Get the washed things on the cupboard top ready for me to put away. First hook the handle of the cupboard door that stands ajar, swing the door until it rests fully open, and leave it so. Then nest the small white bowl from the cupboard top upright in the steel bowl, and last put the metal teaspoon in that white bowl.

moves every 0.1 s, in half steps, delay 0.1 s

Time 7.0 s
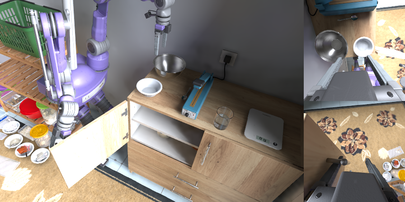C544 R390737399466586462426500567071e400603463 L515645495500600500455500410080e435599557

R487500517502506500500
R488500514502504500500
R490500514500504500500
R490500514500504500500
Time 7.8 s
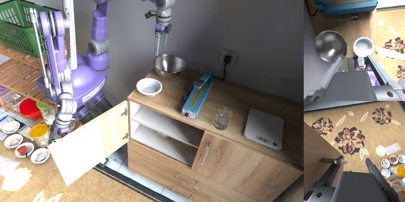C544 R387737403465587464429500571073e400602464 L515645494500600500455500410080e435599557

R497498507 L498500498500500500496
R506484509 L490508490504500497500
R516466511 L482520477508500497489
R524446520500498500500 L471532463511500494500
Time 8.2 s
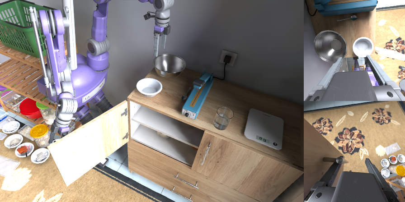C544 R388735404465587465429500571070e399602466 L513647492501600502455502410069e435599557

R529434525 L464544446515500493491
R528428530 L457552432517500491500
R528422534 L455554429519500491491
R528410542 L453554429519500491500
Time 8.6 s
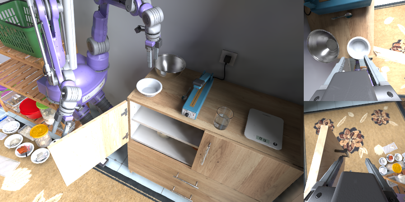C544 R394720410465587465429499570070e386597490 L505657480507599514456516412052e436600553

R529398548500496498500 L455556431519500491492
R527390538505488495500 L458562438519500493500
R525390524511482492500 L465568449515500493500
R520400511512480490500 L479568471509500494500
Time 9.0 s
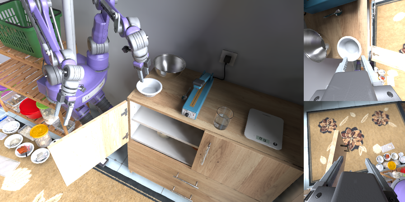C544 R401694420471589466424499565070e361606520 L495672464515594529458533415042e441604539

R514412501514480489500 L493562493506500497500
R512434498510482490500 L503548506
R508456497507488493500 L505532507500500502497
R504478497504494497500 L503516504
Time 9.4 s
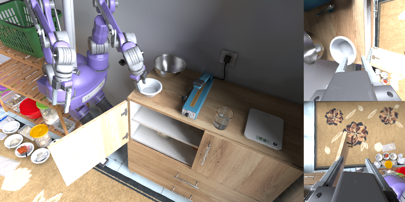C544 R403681420480593470417500555070e362609527 L494682464516593532459536416042e441605537

L500504502500500500500
R500500500 L500500500
hold
hold
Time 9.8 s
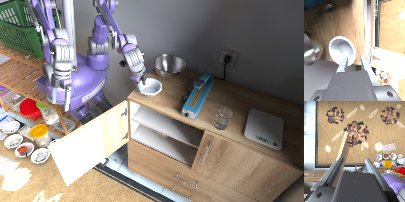C544 R403679420481594471416500554070e363609528 L494684464516593532458536416039e442605537

hold
L503516506
L506536513500500500496
L509546517
L509548517500500500495
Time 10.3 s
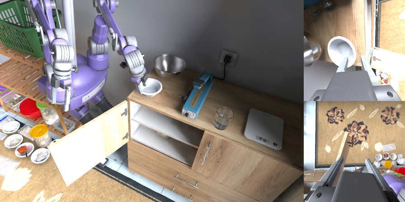C544 R403679420481594471416500554070e363609528 L495688466516593532459536416039e442605537

L509542515
L508532511
L503516506
L500504502
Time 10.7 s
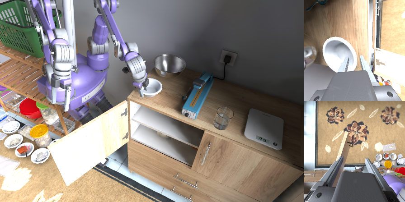C544 R403679420481594471416500554070e363609528 L497697469516593532459536416034e443606537

hold
L500500500500500500475
hold
hold
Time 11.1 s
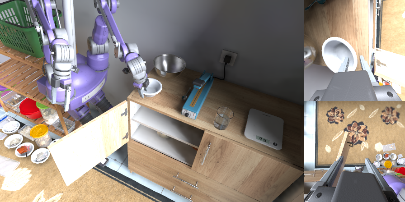C544 R403679420481594471416500554070e363609528 L497697469516593532459536416026e443606537

hold
hold
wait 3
L500478500
L502452502
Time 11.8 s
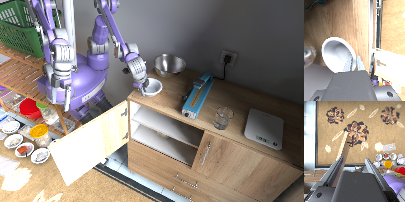C544 R403679420481594471416500554070e363609528 L497697469516593532459536416014e443605537

L506426509
L511404518
L522394533
L535400549
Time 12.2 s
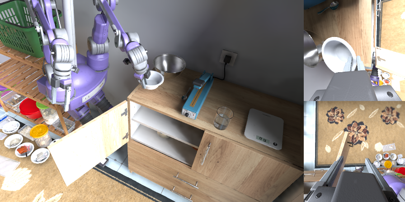C544 R403679420481594471416500554070e363609528 L498681471516593532458536416014e441603541

L552432572
L565466592
L571488603
L571498601
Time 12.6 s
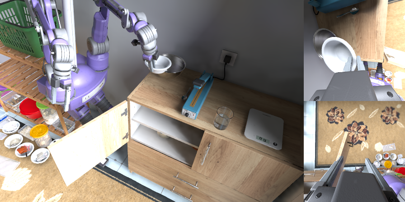C544 R403679420481594471416500554070e363609528 L511666489515594532458535416014e437600552

L563508590
L552514576
L538512554
L524510534
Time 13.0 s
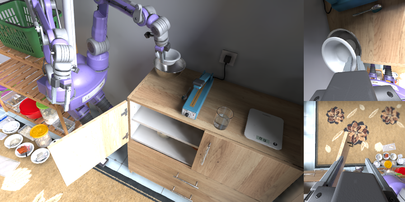C544 R403679420481594471416500554070e363609528 L523667506516594532458535416014e436599555

L513506518
hold
hold
hold
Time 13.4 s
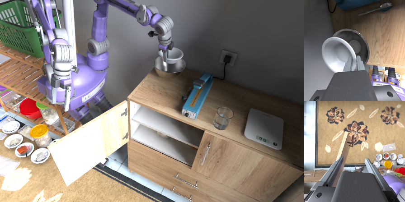C544 R403679420481594471416500554070e363609528 L526668511516593532459536416014e436599556

hold
L500520498498500500500
L498542500496500503500
L498556500494500503500
L500562500492500503500
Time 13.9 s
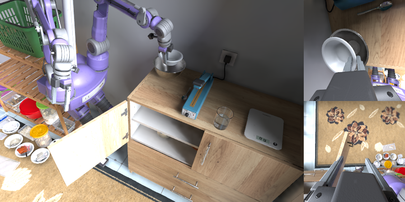C544 R403679420481594471416500554070e363609528 L526673511515594531458534416014e436599556

L500554500491500504500
L500540500491500506500
L500534500489500506500
L500534500489500506500
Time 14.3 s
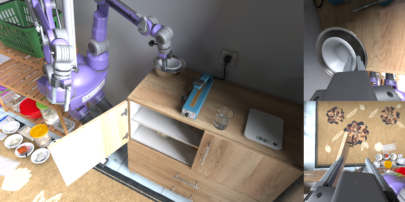C544 R403679420481594471416500554070e363609528 L526685511512596525457528414014e437599555

L500532500489500506500
L500526500489500504512
L503514504
L503504508498500502500
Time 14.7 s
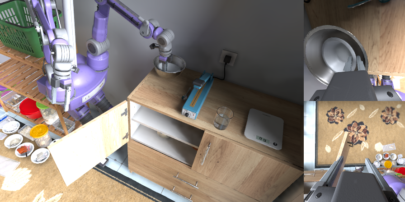C544 R403679420481594471416500554070e363609528 L526692511508598516456518412014e438600555

hold
hold
hold
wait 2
L498476498
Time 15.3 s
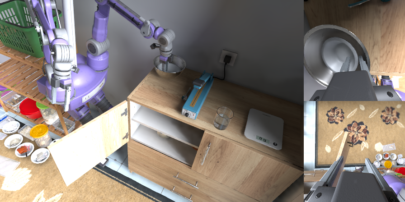C544 R403679420481594471416500554070e363609528 L526692512507599516456517412026e438600555

L497452494
L494440491500496500500
L494436489498490500500
L497444492492474503500
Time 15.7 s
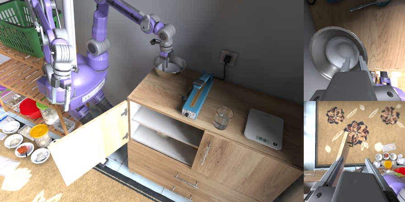C544 R403679420481594471416500554070e363609528 L526683511507599516457517411026e436599556

L499458496487456508491
L511472492486444511500
L521482482486438511500
L538490465486438511500
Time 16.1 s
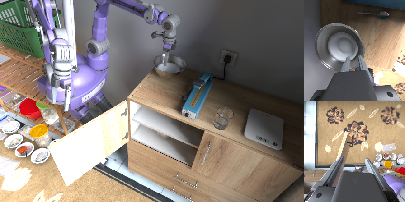C544 R403679420481594471416500554070e363609528 L526673509498600508485508401018e438600556

L554496452484438511500
L562500446483438509500
L563502446485438509500
L563504446484438511500
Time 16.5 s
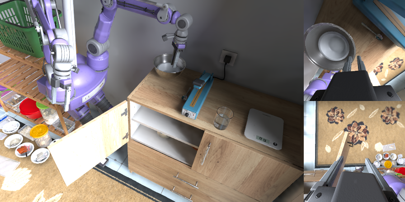C544 R403679420481594471416500554070e363609528 L537672500490599494533497406017e450605550

L563506446484438511500
L560518449483438509500
L554536452485438509500
L542556464487448508500
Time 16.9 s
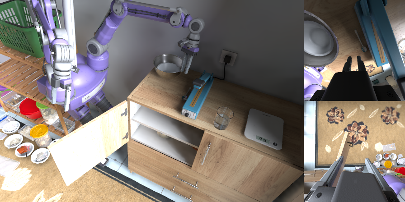C544 R403679420481594471416500554070e363609528 L551674488489597477573492432017e463612545

L530568476489460506500
L514560489492474503500
L504544497496486501500
L500522500
